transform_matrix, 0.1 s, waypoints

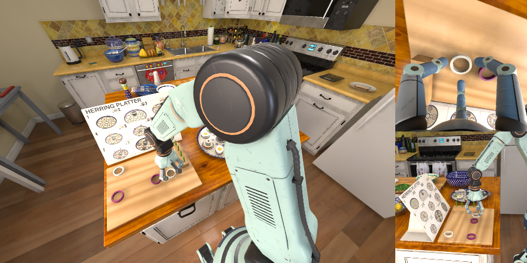R 390 138 47, 0 -1 -100, 27 96 -1, 58, tips 0 -37 146, 32 19 146, -32 18 146. Base. Camera 46 172 616, 64 -33 -70, -47 -89 0
matrix: -0.962 0.274 -0.004 0.390 0.274 0.962 -0.007 0.138 0.002 -0.008 -1.000 0.047; gripper: 0.058; thumb: 0.000 -0.037 0.146; index: 0.032 0.019 0.146; middle: -0.032 0.018 0.146
base: 0.000 0.000 0.000

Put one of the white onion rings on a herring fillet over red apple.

matrix: -0.964 0.266 -0.004 0.390 0.266 0.964 -0.004 0.138 0.002 -0.005 -1.000 0.034; gripper: 0.053; thumb: 0.000 -0.036 0.146; index: 0.031 0.018 0.146; middle: -0.030 0.017 0.146
